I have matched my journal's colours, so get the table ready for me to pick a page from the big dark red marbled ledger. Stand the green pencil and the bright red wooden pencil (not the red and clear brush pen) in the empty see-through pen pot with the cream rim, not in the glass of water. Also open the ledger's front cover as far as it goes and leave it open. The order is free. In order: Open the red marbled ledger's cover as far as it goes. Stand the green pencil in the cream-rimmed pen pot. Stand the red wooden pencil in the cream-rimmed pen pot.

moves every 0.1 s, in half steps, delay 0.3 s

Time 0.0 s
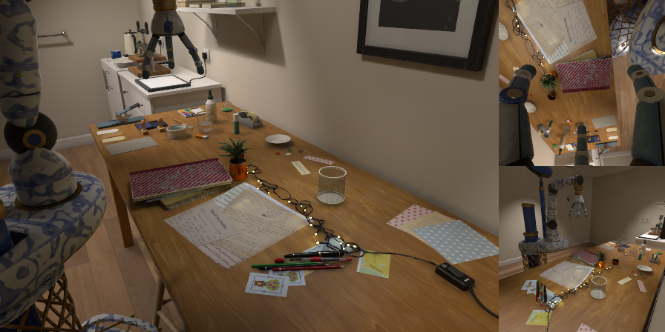C525 R446546514500600500404500528142t500418647i571541647m429541647e376490472

hold
R506508501499506503500t500506500i495497500m505497500
R513520501498512504500t500512500i490494500m510494500
R524538504497522507500t500511500i490494500m510494500
R531552504498532508500t500509499i491495499m509495499
R537560505496536509500t500506500i491495500m509495500
R538562507496538512500t500505500i490495500m510495500
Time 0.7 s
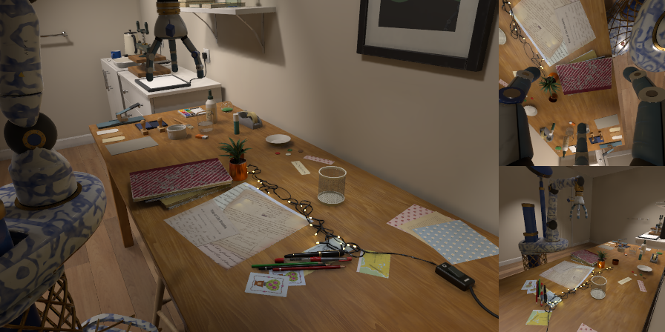C525 R447550514498600499406498534130t500427647i563536647m437536647e378490473

R538562507498538511500t500506500i490494500m510494500
R537562505496538509500t500507500i490494500m510494500
R537562505496538509500t500508500i490494500m510494500
R537564505496538509500t500508500i490494500m510494500
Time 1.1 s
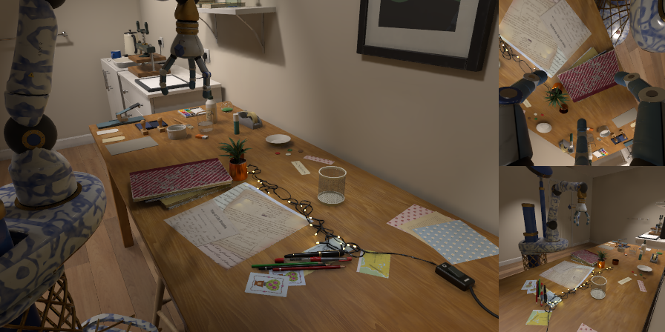C525 R455563515488599498419492559108t500435647i552530647m448530647e388493480

R538568504498538511500t500508500i490494500m510494500
R538572507498538511500t500508500i490494500m510494500
R538578507496534509500t500509500i496497500m504497500
R535584503496532509500t500510500i496498500m504498500
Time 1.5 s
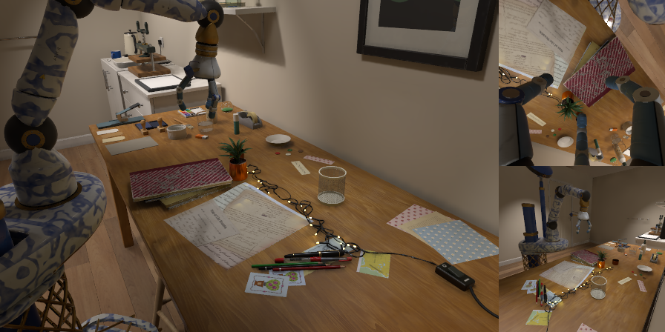C525 R463577516480598500440488579083t500445647i540523647m460523647e400499486

R533586503497528507500t500512500
R528588503499520503500t500503499i492496498m508496498
R519588504501512502500t500512497i482489494m518489494
R514588503t500502500i498499500m502499500
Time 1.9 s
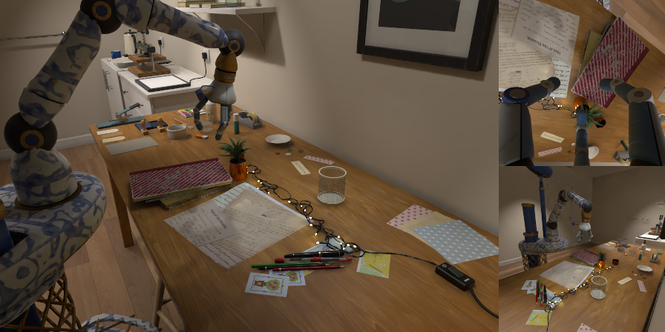C525 R471594518472596503464487592065t500456647i534519647m466519647e413508491

R510576501t500502501i506503502m494503502
R507556500i510506503m490506503
R503532501
R500512500499500498500
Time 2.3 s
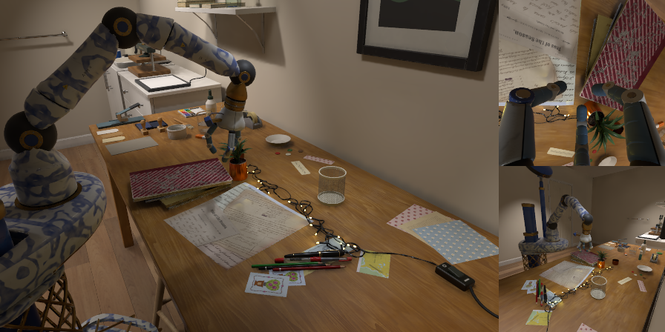C525 R475614519470595505471486595044t500465646i524514645m476514645e423518494

hold
hold
R501500502
R498510508
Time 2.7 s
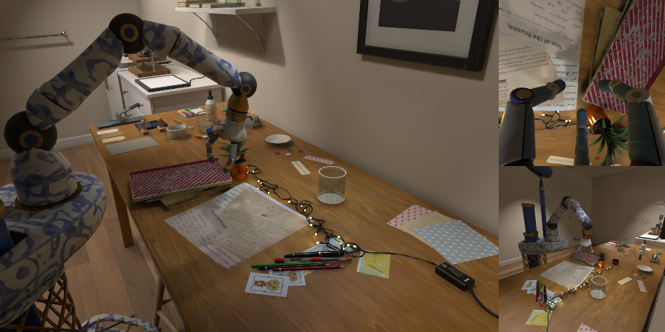C525 R475620519471596505471487595057t500463647i532518647m468518647e425521495

R495524515
R491540523500498500500
R486550530
R487552532
R488550526502498499500
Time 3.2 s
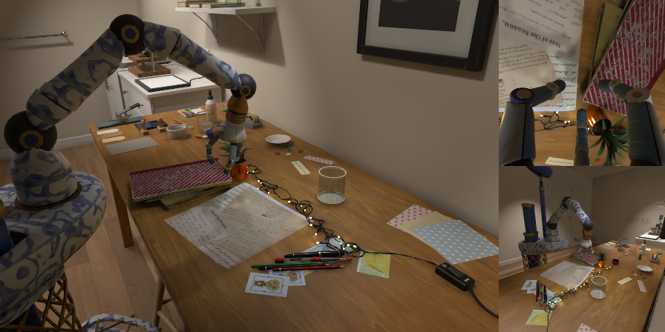C525 R475622520471596505471487595057t500463647i532518647m468518647e426522496

R492542517
R495532510
R499522506
R499516503
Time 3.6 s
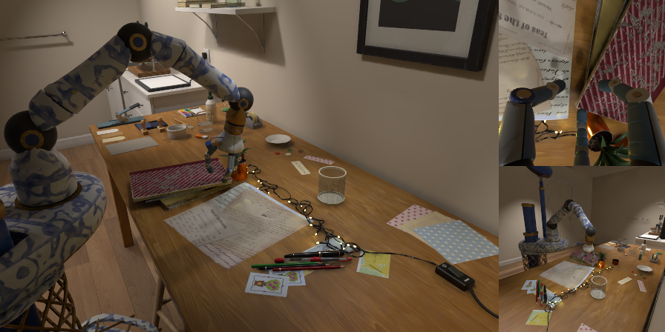C525 R472633526471596504470486594057t500463647i532518647m468518647e428528500

R497514502498500501500
Rm496501502
R494510499m494502503
hold
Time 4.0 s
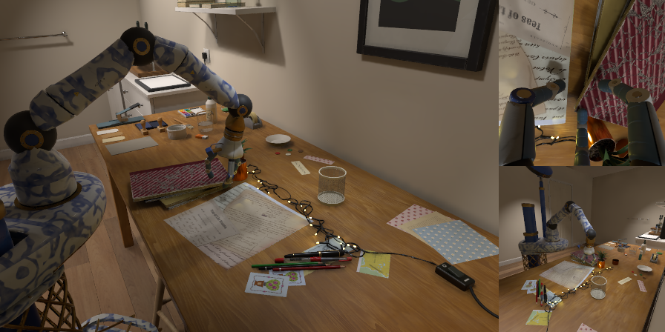C525 R472638528472596505470486594055t500463647i532518647m471518645e429530501

Rm493503504
R504500502m492503504
R514490503m491503505
R528492506
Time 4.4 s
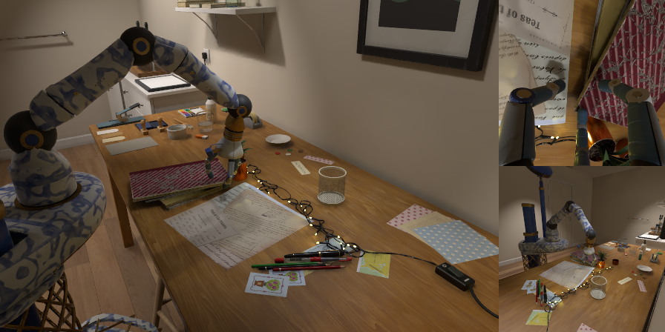C525 R472638528472596505470486594055t500463647i532518647m472517644e429529501

R533502507m493502502
R524514504m501500499
R506520498m504499498
R493514493m505498498
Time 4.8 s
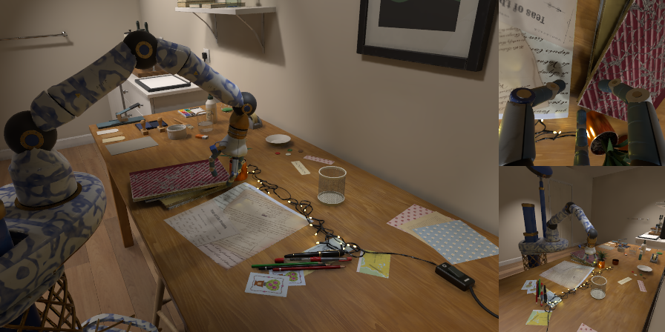C525 R476637529471596504470486594061t500463647i532518647m464520649e430532501

R485504488
R480500484
R479500485
R479498485e487482501
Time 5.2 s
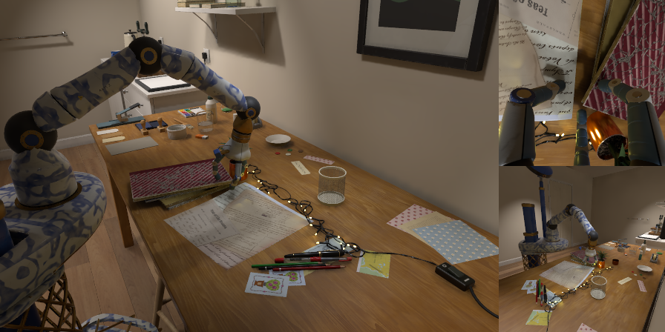C525 R477640529471596504470487594058t500463647i532518647m467519647e432536502

R479500485
R482500487m503500499
R487498491m504500499
R496490498
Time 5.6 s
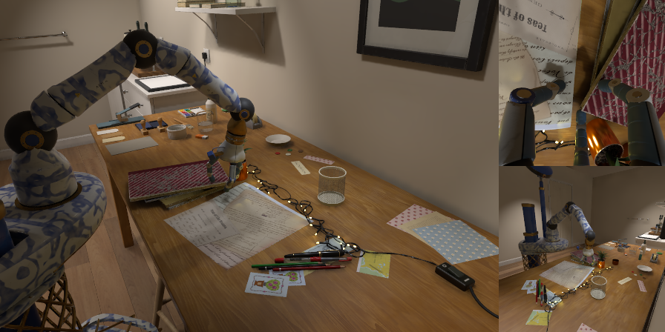C525 R473640525471596505470486594059t500463647i532518647m466518647e430531501

R506482501
R508470502m503501499
R507460503m501500500
R502470503m499500500
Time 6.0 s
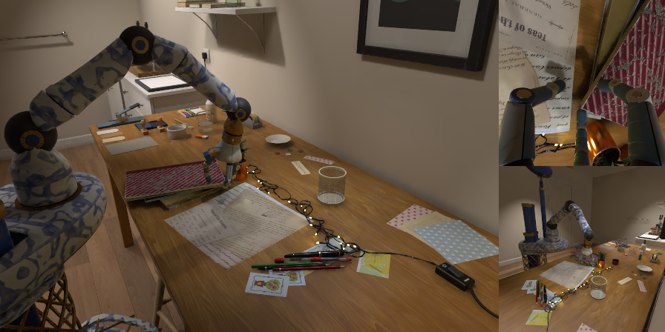C525 R471638524471596504470487594058t500463647i532518647m468518647e429529500

hold
R500500500
hold
R497500499
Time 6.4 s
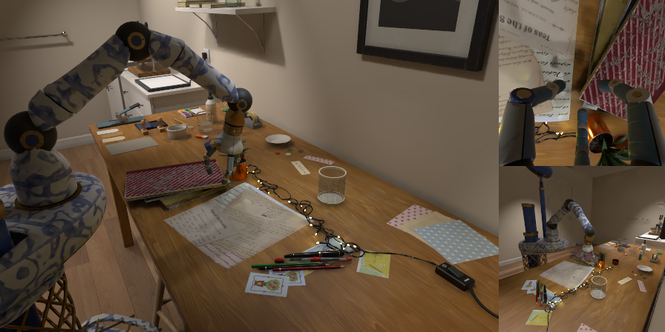C525 R472632524471596504470487594057t500463647i532518647m469518646e427526500

R481496500506502498500
R461490501513506499500
R436484500522510498500
R416482502528514496500
R401490497531514497500
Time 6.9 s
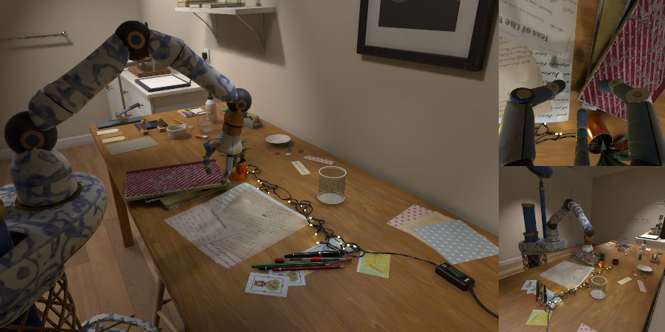C525 R469632525472596508471484594057t500463647i532518647m469519646e425522497

R400502493527512497500
R424514489516506499500
R450522489
R477518493
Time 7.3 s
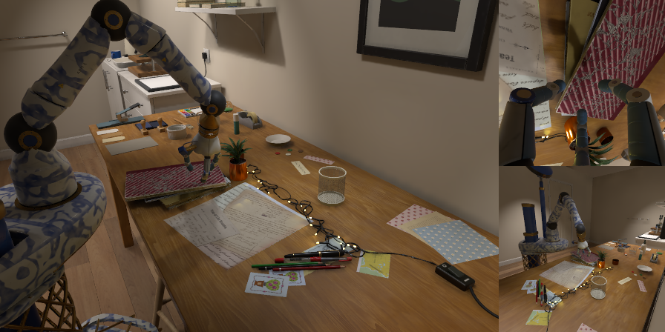C525 R451630525477593530479465591057t500463647i532518647m468519646e416508486

R493508497
R497502499
hold
hold
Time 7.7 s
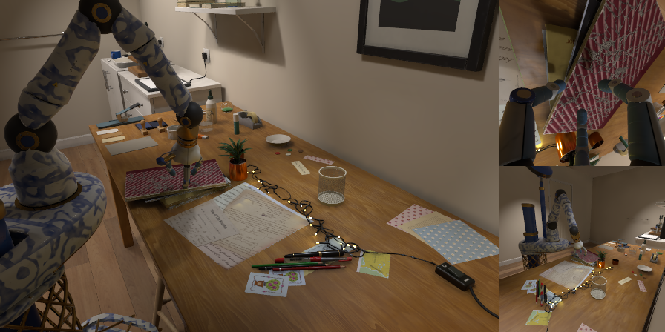C525 R442633523477591534480461590057t500463647i532518647m468519646e415508484

R499510498504500502500
R497522499507500503500
R497524502506500501500
R495520508
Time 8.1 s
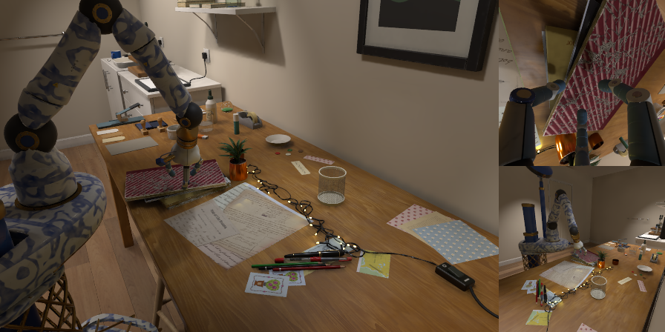C525 R441633523477591534480461590057t500463647i532518647m468519646e416508484

R496512512
R497502514503500501500
R498490508512502504500
R501480502524504511500e516504466
